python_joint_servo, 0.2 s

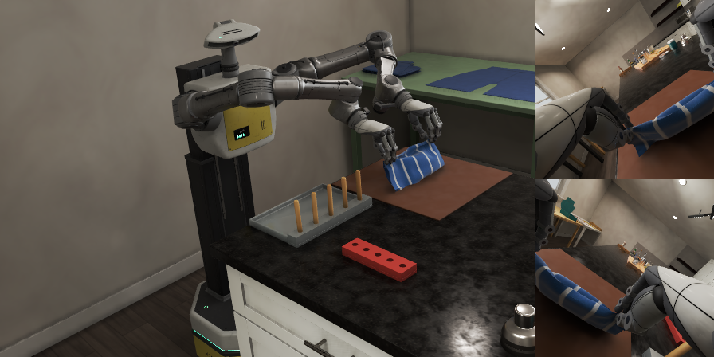R joints 109 26 -92 87 -130 72 -82, 697 101 1018, 38 0 -92, 92 0 38, 0, tips 16 35 134, 25 49 134, 7 52 135, -11 52 132. L joints 83 82 -94 122 22 -50 95, 696 305 1018, 39 0 -92, -92 0 -39, 1, tips 17 -44 134, 24 -60 135, 7 -62 135, -12 -55 131. Torso joints 656. Base. Camera 1855 -1336 1791, -71 57 -40, 66 74 -11
right.servo_j([1.907, 0.446, -1.609, 1.523, -2.270, 1.263, -1.429])
right.gripper.move(0.000)
right.move_thumb(0.016, 0.035, 0.134)
right.move_index(0.025, 0.049, 0.134)
right.move_middle(0.007, 0.052, 0.135)
right.move_ring(-0.011, 0.052, 0.132)
left.servo_j([1.441, 1.431, -1.648, 2.135, 0.388, -0.881, 1.656])
left.gripper.move(0.001)
left.move_thumb(0.017, -0.044, 0.134)
left.move_index(0.024, -0.060, 0.135)
left.move_middle(0.007, -0.062, 0.135)
left.move_ring(-0.012, -0.055, 0.131)
torso.move(0.656)
base.move(0.000, 0.000, 0.000)

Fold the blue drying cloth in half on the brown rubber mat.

right.servo_j([1.905, 0.433, -1.621, 1.627, -2.287, 1.334, -1.335])
right.move_thumb(0.017, 0.043, 0.132)
right.move_index(0.024, 0.046, 0.133)
right.move_middle(0.006, 0.049, 0.133)
left.servo_j([1.373, 1.473, -1.643, 2.231, 0.307, -0.920, 1.708])
left.gripper.move(0.000)
left.move_thumb(0.017, -0.050, 0.132)
left.move_index(0.024, -0.056, 0.134)
left.move_middle(0.006, -0.060, 0.134)
left.move_ring(-0.012, -0.056, 0.131)
